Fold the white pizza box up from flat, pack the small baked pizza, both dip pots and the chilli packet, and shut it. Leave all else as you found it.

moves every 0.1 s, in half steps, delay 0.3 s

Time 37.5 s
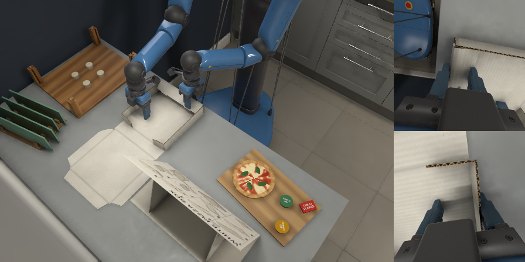C556 R434775461494600497423497564066e473712534 L488766466498600498436497423036e558725500

L494506498504500498510
hold
hold
hold
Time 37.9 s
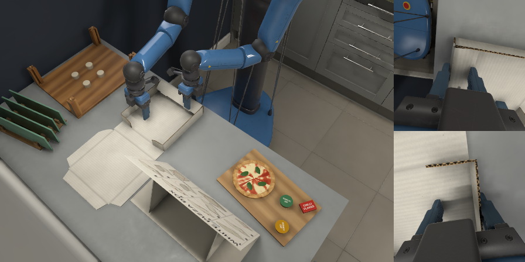C556 R433775461494600496423498564066e473713534 L487766465498600497436496423036e558726500

L500506500502500500492
R500506500502500500500
hold
hold
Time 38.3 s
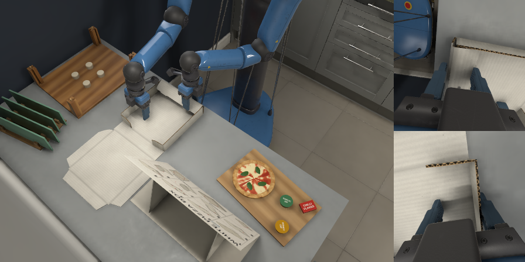C556 R433775461494600496423498564066e473713534 L487767465498600498436497423046e558726500

hold
R500510502504500502500 L498498498500500500513
R500512502506500502500 L498496498
R500516502506500502500
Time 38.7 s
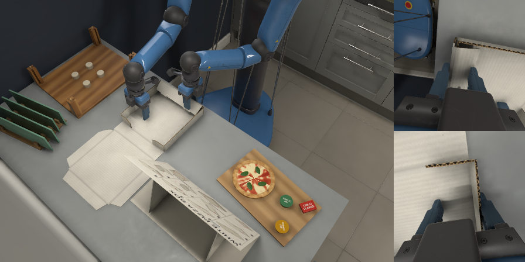C556 R433775461494600497423498564066e473713534 L487767466498600498436498423037e558726500

R500520502506500502500 L498494498
L496474496496500504500
L496452496494500505500
L498444496491502507500
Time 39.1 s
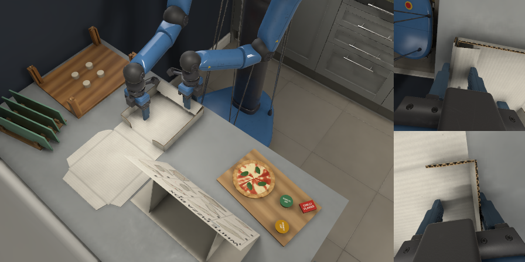C556 R433775460493600498423496564066e473712533 L487766466498600498436497424037e558726500

L499448494491508509540
L505462492489524509540
L509476491487540511531
L511486489485550513500
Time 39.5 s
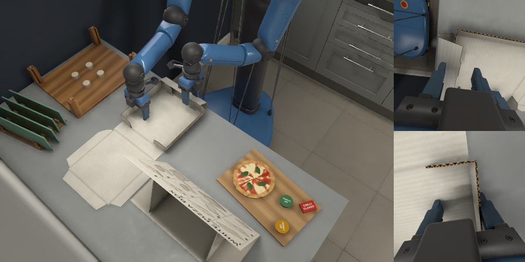C556 R433775460494600499423496564066e472711532 L487757465494600493435491424050e558726500

L513492489485558515500
L515494489485562517500
L517496491485564517500
L517498491483566515500
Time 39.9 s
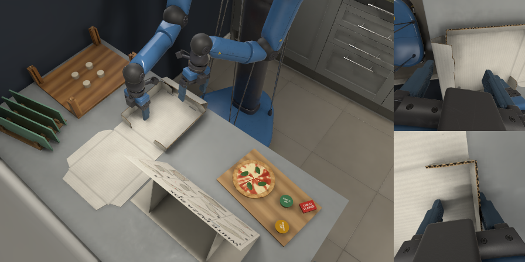C556 R433775460494600499423496564066e472711532 L489750464482597487419477446094e564727503

L517498491483566515500
L517496493483566515500
L517496493483566515500
L516496495483564515500
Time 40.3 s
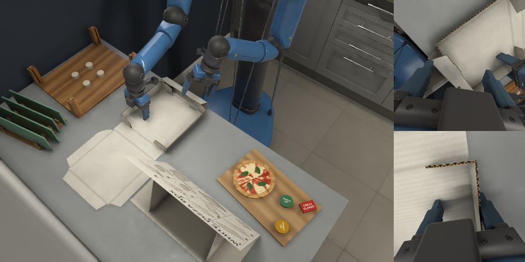C556 R433775460494600499423496564066e472711532 L493749462463592488408463494094e575728508

L518498496485564515500
L518496496485566517500
L518496496485564515500
L514498495487550511500
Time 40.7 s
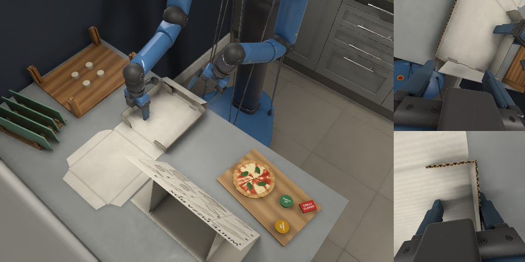C556 R433775460494600499423496564066e472711532 L497747462449586499422455543094e581728512

L510500497489534507500
L504502498496518504500
hold
L498502496
